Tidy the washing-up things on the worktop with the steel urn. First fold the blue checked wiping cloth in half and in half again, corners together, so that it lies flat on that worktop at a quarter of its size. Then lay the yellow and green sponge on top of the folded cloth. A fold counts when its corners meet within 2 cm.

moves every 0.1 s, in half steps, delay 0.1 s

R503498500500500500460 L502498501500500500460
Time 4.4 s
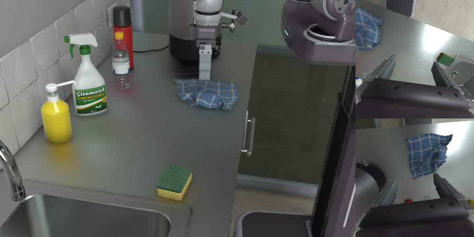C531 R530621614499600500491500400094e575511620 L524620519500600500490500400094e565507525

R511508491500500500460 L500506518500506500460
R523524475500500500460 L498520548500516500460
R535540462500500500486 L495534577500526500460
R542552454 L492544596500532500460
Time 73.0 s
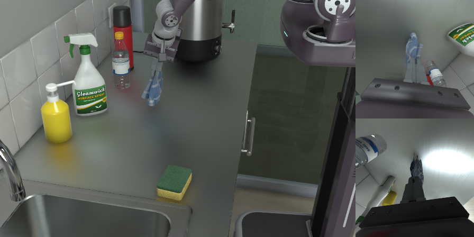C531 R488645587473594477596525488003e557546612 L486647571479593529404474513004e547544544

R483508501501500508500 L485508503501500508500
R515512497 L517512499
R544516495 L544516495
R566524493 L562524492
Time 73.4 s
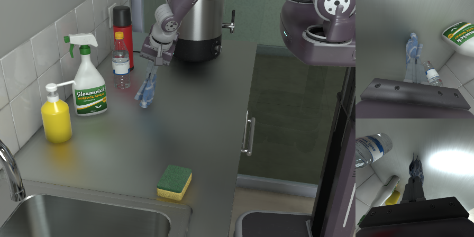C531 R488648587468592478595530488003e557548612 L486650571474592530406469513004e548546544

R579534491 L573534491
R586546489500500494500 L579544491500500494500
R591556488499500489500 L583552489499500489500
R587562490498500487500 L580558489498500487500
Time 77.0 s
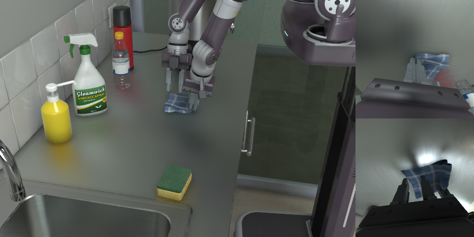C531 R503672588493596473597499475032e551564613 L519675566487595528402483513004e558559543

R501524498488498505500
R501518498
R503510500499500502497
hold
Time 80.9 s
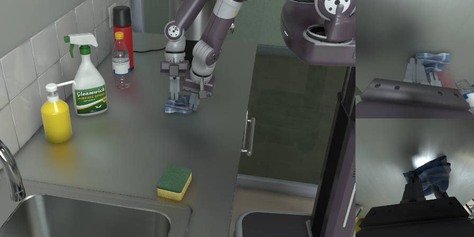C531 R503675581500597474600498492003e549569608 L519675566487595528402483513004e558559543

R504504501 L501500498
R504506501 L501498496
L504498493
L505498488
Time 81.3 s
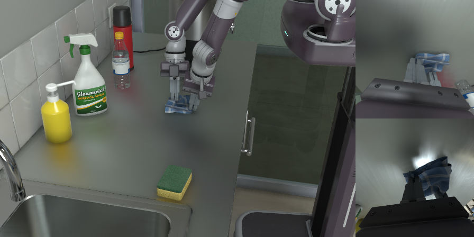C531 R503675581500597474600498492003e549569608 L519675566487595528402483513004e558559543

L504500485
L503500484
L503498484e495498490
L504498485
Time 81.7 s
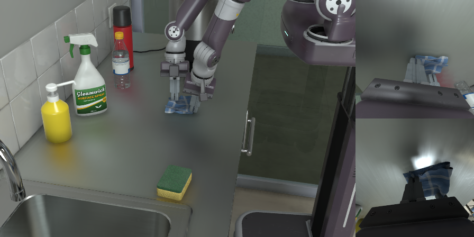C531 R503675581500597474600498492003e549569608 L519675563487595528402482513004e559559541

hold
L503500497
hold
hold
R504506501500500500510
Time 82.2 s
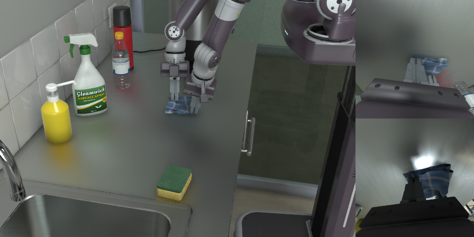C531 R503675581500597474600498492003e549569608 L519675561487595528402483513004e559558540

R507504501
R513504500500500500508
R513504500
R513504500498500499508
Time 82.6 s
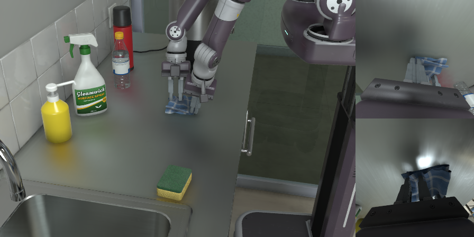C531 R504675581499597474600499492021e550568608 L520675561487595528402483513004e559558540

R516504500
R516504500501500498508
R516504500501500498500
R513506500
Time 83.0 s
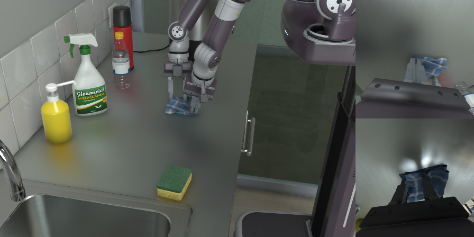C531 R506675581499597474600499492037e550568608 L520675561487595528402483513004e559558540

R512504502
hold
hold
hold
R509504502500500497510
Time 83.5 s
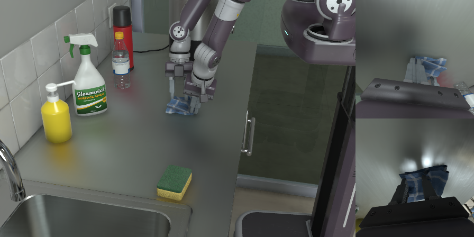C531 R507675581499597474600499492037e551567608 L520675561487595528402483513004e559558540

R513504500498500496500
R516504500498500496517
R518504500
R518504500501500496512
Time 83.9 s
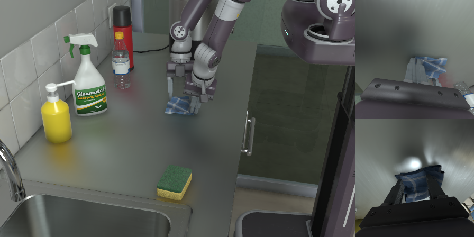C531 R509675581500596474600498493059e551567608 L520675561487595528402483513004e559558540

R520504501
R520506501500500497512
R521504500
R521504500500500497511
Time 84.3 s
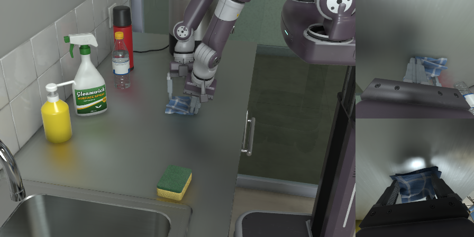C531 R511675580501597474600497493084e552565608 L520675561487595528402483513004e558558540

R520504501500500497500
R516506500
hold
hold
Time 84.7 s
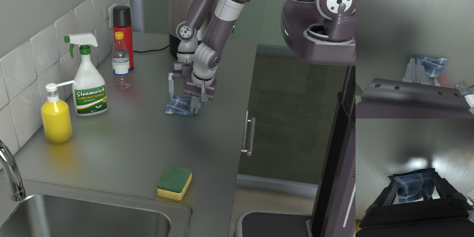C531 R514675580500597474600498493094e553564607 L520675561487595528402483513004e558558540

hold
L504498498
L507498495
L509498492
L511500491
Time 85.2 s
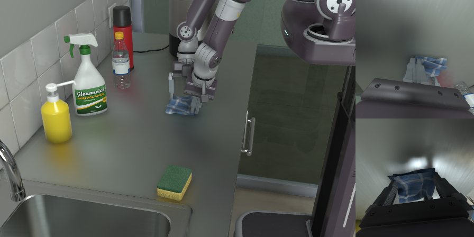C531 R514675580500597474600498493094e553564607 L520675560487595528402483513004e559558539

L509500492
L509498492
hold
R507504501500502497500
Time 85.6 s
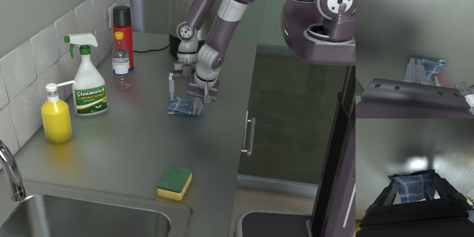C531 R514675580501597474600497493094e553564607 L522675559487595529402482513004e560558538

hold
hold
R506504502500500497500 L510500498497502495512
L518502497496502492520
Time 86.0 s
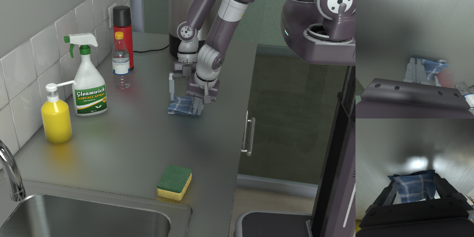C531 R514675580500597474600498493094e554564607 L522675558488595528402484514013e560558538

L525502498498502490500
L530500499498502490500
L531498500
L528498500
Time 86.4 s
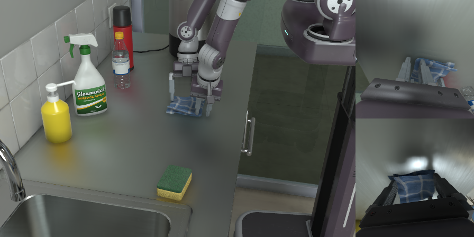C531 R514675580500597474600498493094e554564607 L527675558494596527402490515024e558557539

L526496501
L520492501500500503492
L505478504502500501500
L485464508501502496500
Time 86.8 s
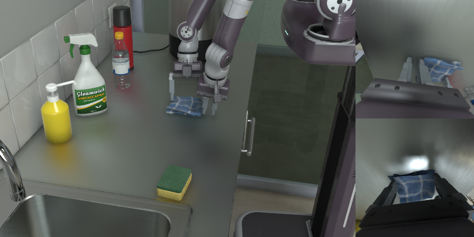C531 R514675580500597474600498493094e554564607 L532674558493596527402489515016e562555539

L457462516501502493500
L437470522502502491500
L427482525502502491500
L427492522501502493500
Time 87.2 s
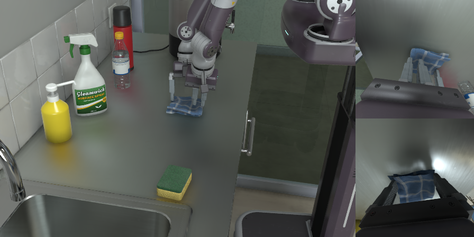C531 R514675580500597474600498493094e554564607 L521667561499596528401494516016e555550540

L439500516501502496500
L454504511
L475504505
hold
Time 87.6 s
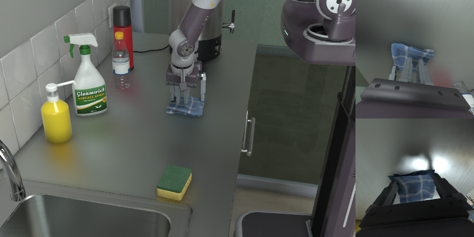C531 R514675580500597474600498493094e554564607 L509668564502596528402497517016e547554542

hold
hold
L490506512500496497500
L478516523498494496500
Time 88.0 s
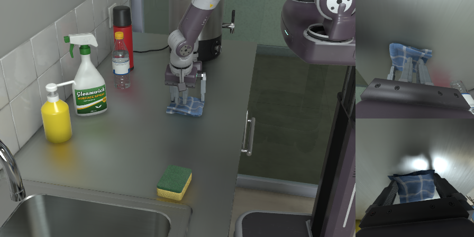C531 R514675580500597474600498493094e554564607 L508668565502596528401497516016e545556542

L477526525498496496500
L482530519
L489522507
L495512496
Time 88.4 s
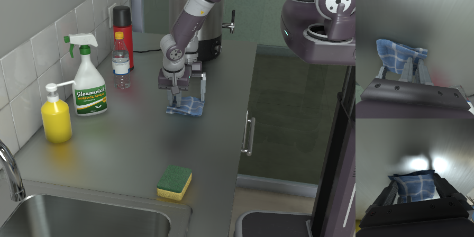C531 R514675580500597474600498493094e554564607 L504674569504596528401500514016e542562545

L497504485
L499502476
L500500469
L497496463
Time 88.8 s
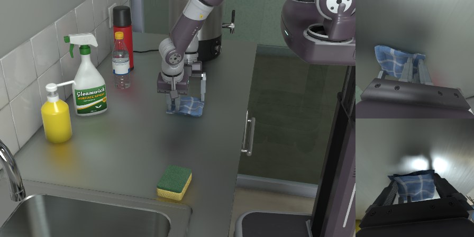C531 R514675580500597474600498493094e554564607 L503675564503596528401499514016e541564542

L498488453
L498480441499500502515
L498466425496502502500
L500454411493504502521
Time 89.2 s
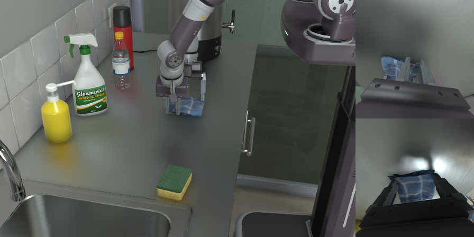C531 R514675580500597474600498493094e554564607 L502672554503596528401499515031e542562537

L502448399490506502500
L501446393489508501515
L501448391487508500500
L502452386486508501515
